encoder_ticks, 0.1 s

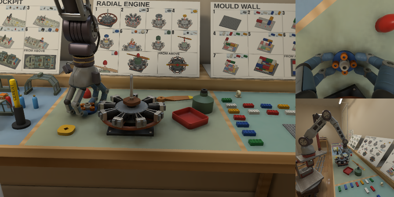R joints -44 41 112 0 27 22, 660 357 0, 0 0 -100, 93 37 0, 46, tips 19 -32 133, 18 31 131, -18 30 130, -18 -30 130. Torso joints 393. Base. Camera 390 -319 355, 55 74 -40, 81 -59 2
1550,2512,3324,2051,2354,2298,46,19,-32,133,18,31,131,-18,30,130,-18,-30,130,393,0,0,2048

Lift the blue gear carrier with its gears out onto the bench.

1549,2509,3325,2051,2355,2299,48,19,-32,134,18,32,131,-18,31,130,-18,-32,130,393,0,0,2048
